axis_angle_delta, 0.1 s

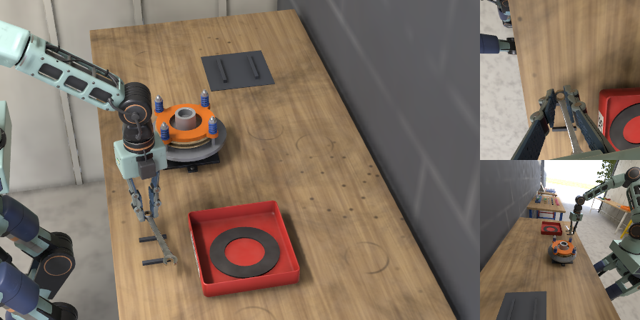R 403 -262 55, 0 1 -100, 98 21 0, 18. Base. Camera 363 -1563 1231, 14 76 -63, 98 -19 -1

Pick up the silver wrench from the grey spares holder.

position: 0.1 -1.0 2.8; rotation: -0.23 0.72 0.65 0.1; gripper: 1.2
base: 0.0 0.0 0.0
